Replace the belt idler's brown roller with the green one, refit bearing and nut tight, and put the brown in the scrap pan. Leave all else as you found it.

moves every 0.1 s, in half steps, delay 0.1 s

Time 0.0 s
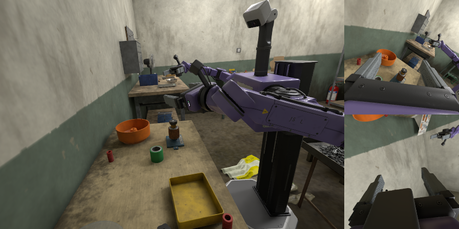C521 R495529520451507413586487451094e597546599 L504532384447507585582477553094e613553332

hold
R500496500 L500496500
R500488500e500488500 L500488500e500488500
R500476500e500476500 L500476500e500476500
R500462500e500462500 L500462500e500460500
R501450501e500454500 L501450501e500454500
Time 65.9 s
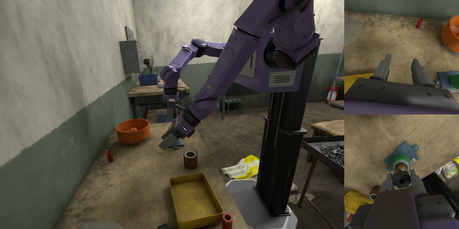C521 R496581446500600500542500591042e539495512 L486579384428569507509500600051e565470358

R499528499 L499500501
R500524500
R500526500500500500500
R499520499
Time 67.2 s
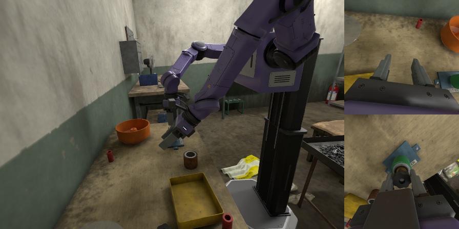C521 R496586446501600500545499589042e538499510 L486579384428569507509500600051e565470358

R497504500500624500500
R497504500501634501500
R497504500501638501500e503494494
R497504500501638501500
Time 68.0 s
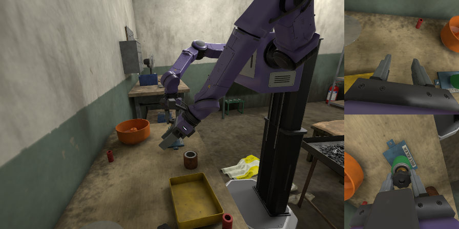C521 R496586446500600499594499466042e539498510 L486579384428569507509500600051e565470358

R499504501500638500500
R499504501501638499500
R499504501501638499500
R500502500500636500500
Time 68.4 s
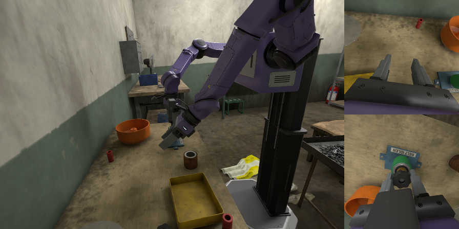C521 R496586446500600499540499408042e539496509 L486579384428569507509500600051e565470358

R500502500500636500500
R500502500500636500500
R500502500500638500500
R500502500500638500500e504492490
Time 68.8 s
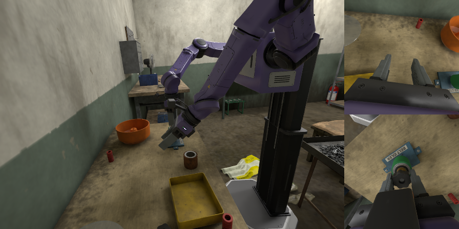C521 R496587446500600500461499408042e539495509 L486579384428569507509500600051e565470358

R501502501500638500500
R501502501500636500500
R501502501500636500500
R501502501499636499500e504490487
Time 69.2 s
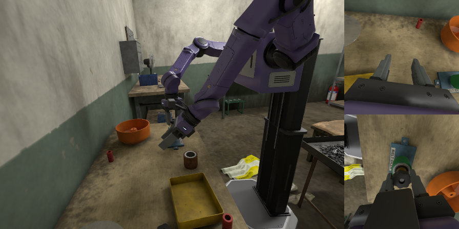C521 R496587446499600500406499467042e540494507 L486579384428569507509500600051e565470358

R501502501499636499500
R501502501500628500500
R501502501500590500500
R500502500500546500500
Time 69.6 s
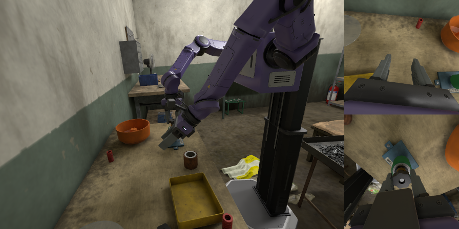C521 R496587446500600500411500545042e541492505 L486579384428569507509500600051e565470358

hold
hold
hold
R500502503500494500512
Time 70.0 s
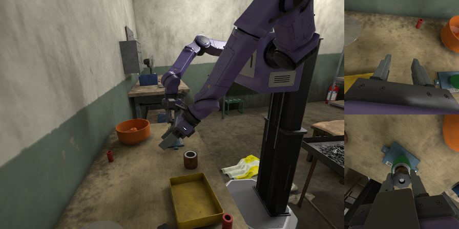C521 R496587446500600500422500562042e541492505 L486579384428569507509500600051e565470358

R500502503500482500500
R500502500500444500500
R500500500500404500500
R500500500500376500500
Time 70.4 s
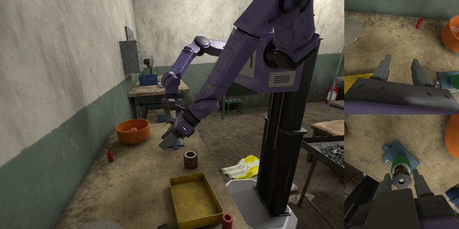C521 R496587446500600500412500547054e541492505 L486579384428569507509500600051e565470358

R500500500500366500500
R500500500500364500500
R500498500500362500500
R500500500500362500500
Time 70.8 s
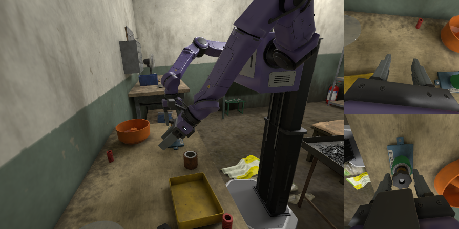C521 R496587446500600500405500469054e540494507 L486579384428569507509500600051e565470358

R500500500500364500500e499504504
R500500500500364500500
R500498500500364500500
R500498500500364500500
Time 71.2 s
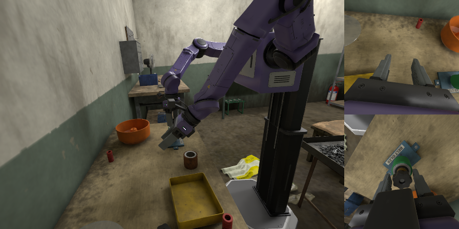C521 R496587446500600500458500409054e539495508 L486579384428569507509500600051e565470358

R501500501500364500500
R501500501500362500500
R501500501500362500500
R500498500500364500500
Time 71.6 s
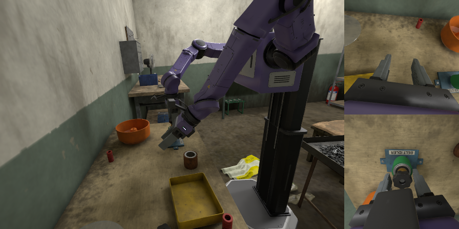C521 R496587446500600500548500412054e539497510 L486579384428569507509500600051e565470358

R500500500500364500500e500502500
R500500500500364500500
R500500500500362500500
R500498500500364500500
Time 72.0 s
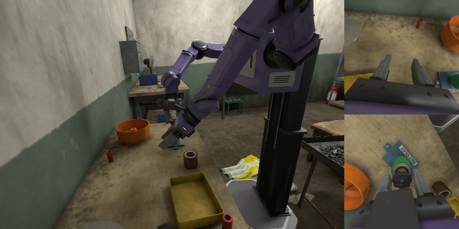C521 R496587446500600500597500475054e539498510 L486579384428569507509500600051e566470358

R500500500500364500500
R500500500500364500500
R500500500500362500500
R500500500501364499500
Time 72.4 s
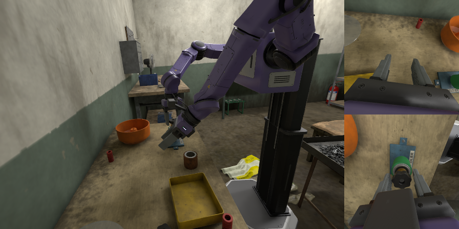C521 R496587446500600500589500545054e538498511 L486579384428569507509500600051e566470358

R500500500501364499500e501500496
R500500500500364500500
R500498500500362500500
R500498500500362500500
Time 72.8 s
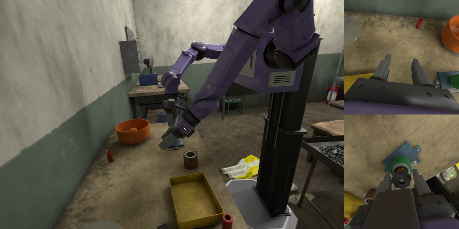C521 R496587446500600500528500596054e538499511 L486579384428569507509500600051e565470358

R501500501500370500500
R501500501500410500500
R501500501500454500500
R500500500
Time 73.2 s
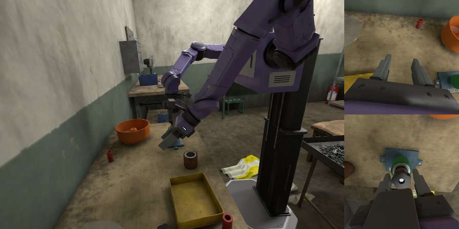C521 R496587446500600500461500592054e538499512 L486579384428569507509500600051e565470358

hold
hold
R500500500500506500460
R500500500500518500460
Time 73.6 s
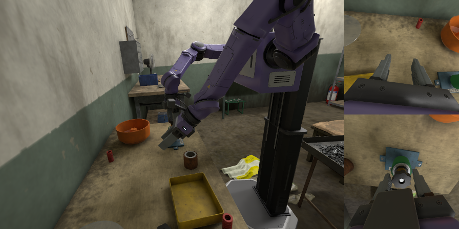C521 R496587446500600500458500591054e538499512 L486579384428569507509500600051e565470358

R500500500500556500460
R500500503500596500490
R500500503500624500490e500496494
R500500503500634500490
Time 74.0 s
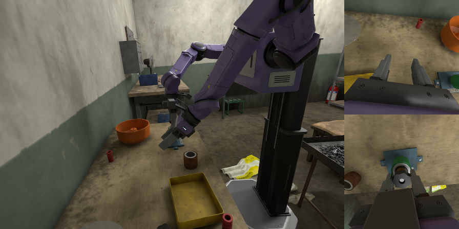C521 R496587446500600500504500600042e538499511 L486579384428569507509500600051e565470358

R500500503500636500500
R500500503500638500500
R500500503500638500500
R500500503500638500500e501494496
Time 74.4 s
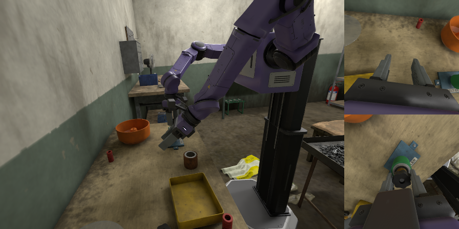C521 R496587446500600500576500565042e538499511 L486579384428569507509500600051e566470358

R500500503500636500500
R500500503500636500500
R500500503500636500500
R500500503500638500500
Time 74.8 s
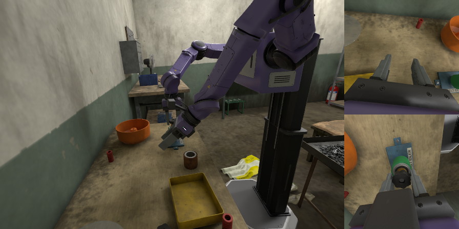C521 R496587446500600500600500499042e538498510 L486579384428569507509500600051e565470358

R500500503500638500500e501492493
R500500503500638500500
R500500503500636500500
R500500503500636500500
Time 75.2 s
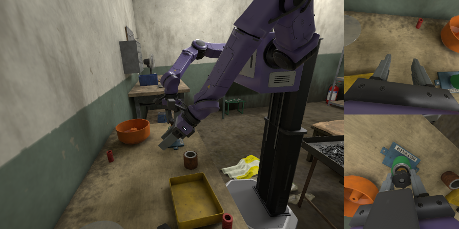C521 R496587446501600499559499419042e539497510 L486579384428569507509500600051e565470358

R500500503501636499500
R501500501501636499500
R501500501501638499500
R501500501501638501500e504488490
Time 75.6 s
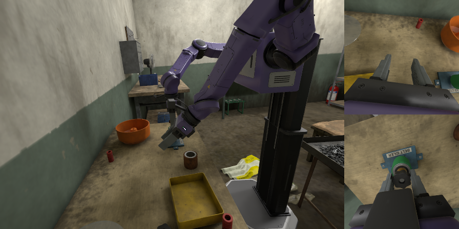C521 R496587446500600499481499402042e539497509 L486579384428569507509500600051e565470358

R501500501501638499500
R501500501501636499500
R501500501501636499500
R501500501501636499500
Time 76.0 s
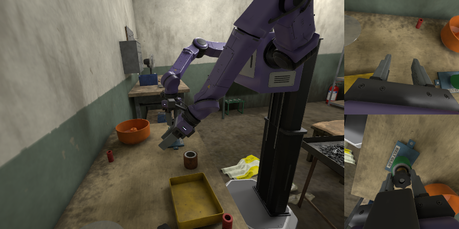C521 R496587446500600499421500439042e540495508 L486579384428569507509500600051e565470358

R501500501501636499500e506490489
R501500501501638499500
R501500501501638499500
R501500501501630499500
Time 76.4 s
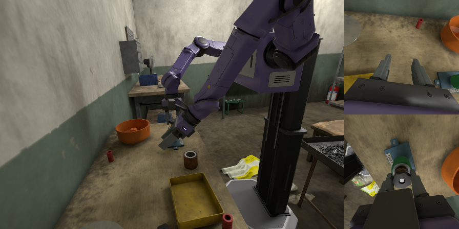C521 R496587446499600500404499526042e540493506 L486579384428569507509500600051e565470358

R501500501501590499500
R501500501500548500500
hold
hold
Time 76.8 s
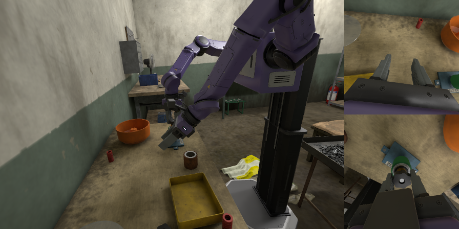C521 R496587446499600500422499562042e541492506 L486579384428569507509500600051e565470358

hold
R500500500499494499512
R500500500499480499500
R499498501500444500500
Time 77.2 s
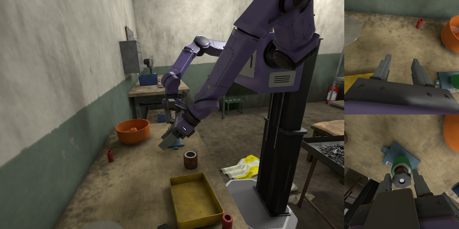C521 R496587446500600500420500560054e541493506 L486579384428569507509500600051e565470358

R499498501500404500500
R500498500500376500500e499502504
R500500500500366500500
R500500500500364500500
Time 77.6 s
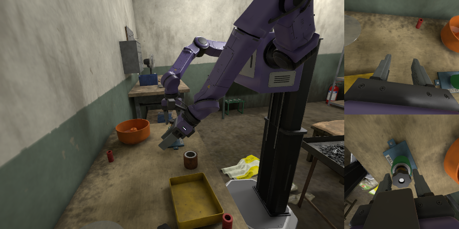C521 R496587446500600500400500500054e540494507 L486579384428569507509500600051e565470358

R500500500500364500500
R500500500500362500500
R500500500500362500500
R500500500500364500500
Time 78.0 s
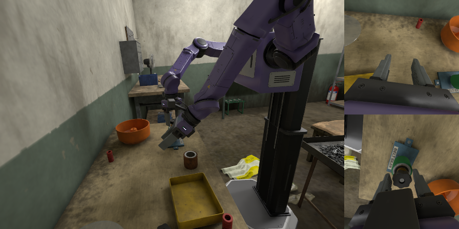C521 R496587446500600500425500433054e540495508 L486579384428569507509500600051e565470358

R501500501500364500500
R501500501500364500500
R501500501500362500500
R500500500499364499500e500502500
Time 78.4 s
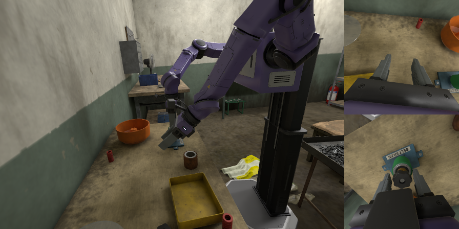C521 R496587446500600500508500400054e539497510 L486579384428569507509500600051e565470358

R500500500499364499500
R500498500499364499500
R500498500499362501500
R500500500499362501500
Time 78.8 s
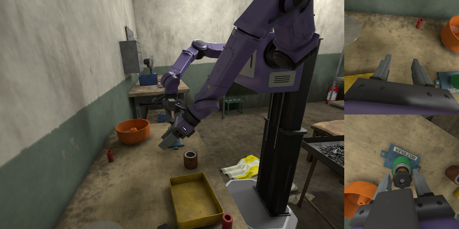C521 R496587446501600500572500430054e539497510 L486579384428569507509500600051e565470358

R500500500500364500500
R500500500500364500500
R500500500500364500500
R500500500500364500500
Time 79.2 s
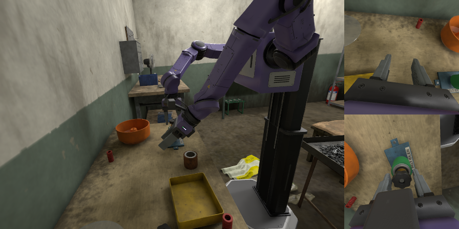C521 R496587446500600500599500516054e538499511 L486579384428569507509500600051e565470358

R501500501500364500500
R500500500500364500500e500500497
R500500500500362500500
R500500500500362500500
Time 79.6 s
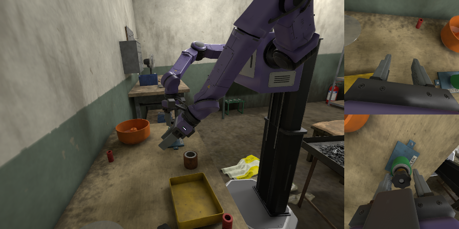C521 R496587446500600500564500577054e538499511 L486579384428569507509500600051e565470358

R500500500500364500500
R500500500500364500500
R500500500500372500500
R501500501500408500500
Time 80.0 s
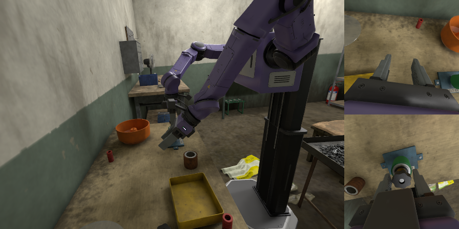C521 R496587446500600500478500598054e538500512 L486579384428569507509500600051e565470358

R501500501
R501500501501486499500
hold
R500500500
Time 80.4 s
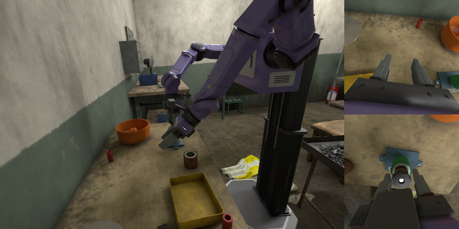C521 R496587446500600500458500591054e538500512 L486579384428569507509500600051e565470358

hold
R500500500500502500460
R500500500500506500460
R499500501500518500460
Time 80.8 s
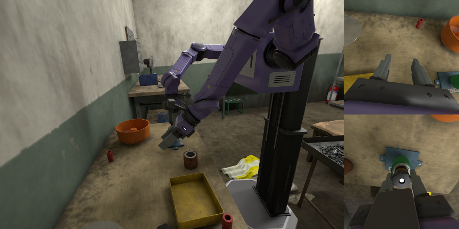C521 R496587446500600501459500591043e538500511 L486579384428569507509500600051e565470358

R499500501500556500490
R499500501500596500490e503492497
R499500501500624500490
R499500501500634500500
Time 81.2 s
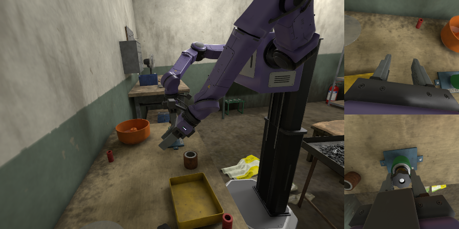C521 R496587446501600500504500600043e538499511 L486579384428569507509500600051e565470358

R499500501500636500500
R500500503500636500500
R500500503500638500500
R500500503500638500500
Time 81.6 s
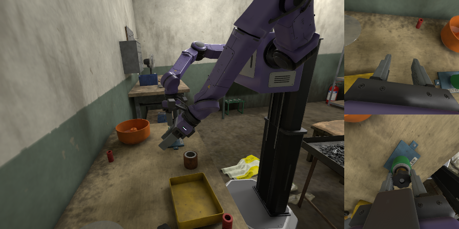C521 R496587446501600500569500573043e538499511 L486579384428569507509500600051e565470358

R500500503500638500500
R500500503500636500500e501492496
R500500503500636500500
R500500503501636499500
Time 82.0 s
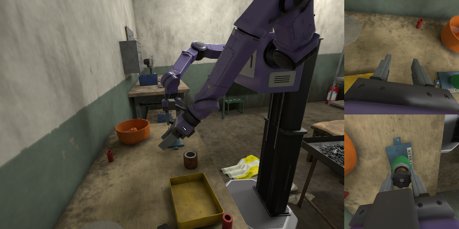C521 R496587446500600499599499489043e538498511 L486579384428569507509500600051e565470358

R500500503501638499500
R500500503501638499500
R500500503501638499500
R500500503501636499500e504490493
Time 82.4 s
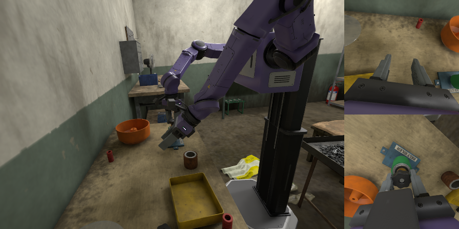C521 R496587446500600499559499419043e539498510 L486579384428569507509500600051e565470358

R501500501501636499500
R501500501500636500500
R501500501500638500500
R501500501500638500500
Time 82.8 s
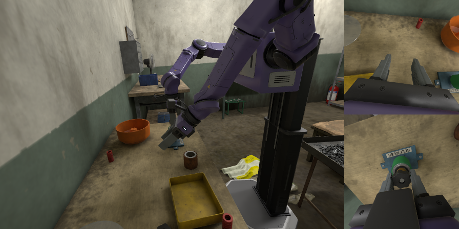C521 R496587446500600499491499400043e539496509 L486579384428569507509500600051e565470358

R501500501500636500500
R501500501500636500500
R501500501500636500500e504490490
R501500501500638500500
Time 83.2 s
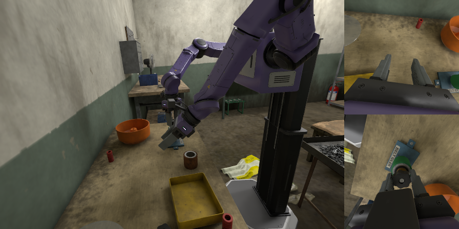C521 R496587446499600500415499447043e540495508 L486579384428569507509500600051e565470358

R501500501500636500500
R501500501500636500500
R501500501500636500500
R500500500500630500500
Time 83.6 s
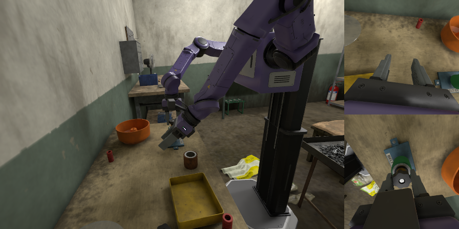C521 R496587446499600500401499516043e540494507 L486579384428569507509500600051e565470358

R500500500500592500500e506492489
R500500500500548500500
hold
hold
